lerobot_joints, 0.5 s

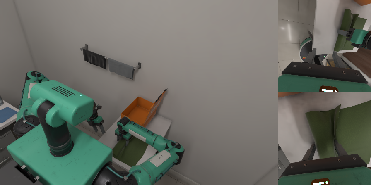R joints 69 18 -94 100 68 -83 83, 496 8 17, 1 1 -100, 1 -100 -1, 66. L joints 96 55 -116 130 -94 50 -108, 422 158 114, 0 -38 -93, 1 -93 38, 58. Torso joints 654. Base. Camera -138 -368 1063, 72 33 -61, 49 -87 10
{"right_j1.pos": 69.3, "right_j2.pos": 18.4, "right_j3.pos": -93.9, "right_j4.pos": 100.2, "right_j5.pos": 67.8, "right_j6.pos": -82.9, "right_j7.pos": 83.3, "right_grip.pos": 60, "left_j1.pos": 95.9, "left_j2.pos": 55.2, "left_j3.pos": -116.3, "left_j4.pos": 129.6, "left_j5.pos": -94.3, "left_j6.pos": 50.2, "left_j7.pos": -107.6, "left_grip.pos": 53, "t1.pos": 653.8, "forward.pos": 0.0, "left.pos": 0.0, "turn_left.pos": 0.0}

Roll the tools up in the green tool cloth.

{"right_j1.pos": 69.3, "right_j2.pos": 19.0, "right_j3.pos": -93.7, "right_j4.pos": 100.2, "right_j5.pos": 68.5, "right_j6.pos": -82.8, "right_j7.pos": 82.2, "right_grip.pos": 53, "left_j1.pos": 95.9, "left_j2.pos": 55.2, "left_j3.pos": -116.3, "left_j4.pos": 129.6, "left_j5.pos": -94.3, "left_j6.pos": 50.2, "left_j7.pos": -107.5, "left_grip.pos": 53, "t1.pos": 653.8, "forward.pos": 0.0, "left.pos": -0.1, "turn_left.pos": 0.0}
